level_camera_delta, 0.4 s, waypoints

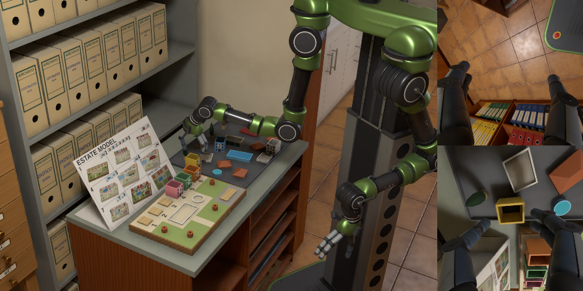R -107 1224 1980, -2 100 0, 89 2 -46, 67, tips 0 -43 146, 12 42 147, -12 41 146. L 402 1267 1371, -38 90 -22, 79 43 44, 126, tips 0 75 145, 12 -74 147, -12 -74 147. Base. Camera 2095, 0 52 85, 100 0 0

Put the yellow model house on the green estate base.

R500541499500500498501t500500500i500501500 L500500500 B500500500
